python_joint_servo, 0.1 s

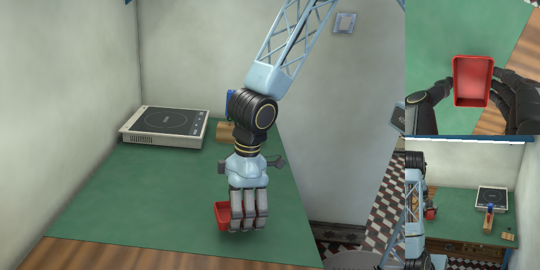R joints -4 45 15 108 -22 30 -66, 671 170 73, 0 -1 -100, -18 98 -1, 76, tips 0 -52 176, 30 48 178, 0 48 178, -30 48 178. Torso joints 562. Base. Camera 770 744 557, 1 -90 -43, -100 -3 4
arm.servo_j([-0.075, 0.780, 0.259, 1.879, -0.387, 0.532, -1.151])
arm.gripper.move(0.076)
arm.move_thumb(0.000, -0.052, 0.176)
arm.move_index(0.030, 0.048, 0.178)
arm.move_middle(0.000, 0.048, 0.178)
arm.move_ring(-0.030, 0.048, 0.178)
torso.move(0.562)
base.move(0.000, 0.000, 0.000)

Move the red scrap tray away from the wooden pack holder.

arm.servo_j([-0.114, 0.795, 0.247, 1.901, -0.392, 0.498, -1.113])
arm.gripper.move(0.061)
arm.move_thumb(0.000, -0.045, 0.175)
arm.move_index(0.030, 0.044, 0.178)
arm.move_middle(0.000, 0.044, 0.178)
arm.move_ring(-0.030, 0.044, 0.178)
